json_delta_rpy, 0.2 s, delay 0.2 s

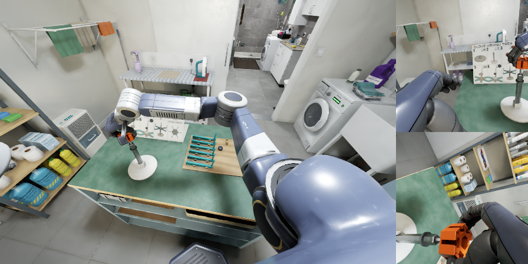R 618 26 1127, 37 -20 -90, 46 89 -1, 52, tips 16 12 124, 24 79 125, 7 79 125, -10 43 56, -22 42 51. L 516 352 1168, 15 -58 -80, -92 21 -32, 96, tips 15 12 123, 21 -106 124, 4 -106 125, -13 -107 122, -28 -104 102. Base. Camera 108 -39 1530, 63 -36 -69, -50 -87 0

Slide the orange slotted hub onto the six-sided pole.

{"right": {"grip": 0.39}}
